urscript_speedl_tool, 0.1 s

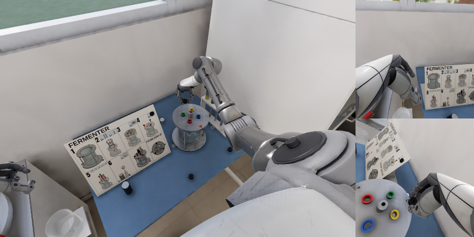R 40 618 686, -1 100 -1, -98 -1 18, 18, tips 15 32 134, 26 66 135, 7 66 135, -11 47 60. L -438 494 208, 39 82 41, 72 0 -70, 18, tips 16 -27 122, 18 -75 123, 7 -47 80, -11 -43 71. Base. Head -34 48. Camera 1617, 0 75 67, 100 0 0

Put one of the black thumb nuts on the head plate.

speedl(in_tool([0.001, 0.005, 0.000, 0.00, 0.00, 0.00]), a=5) # right
rq_move(246) # right
set_thumb([0.000, 0.000, 0.000]) # right
set_index([0.000, 0.000, 0.000]) # right
set_middle([0.000, 0.000, 0.000]) # right
set_ring([0.000, 0.000, 0.000]) # right
speedl(in_tool([0.000, 0.000, 0.000, 0.00, 0.00, 0.00]), a=5) # left
rq_move(212) # left
set_thumb([0.000, 0.000, 0.000]) # left
set_index([0.000, 0.000, 0.000]) # left
set_middle([0.000, 0.000, 0.000]) # left
set_ring([0.000, 0.000, 0.000]) # left
set_base([0.000, 0.000, 0.00])
set_head([0.00, 0.00])
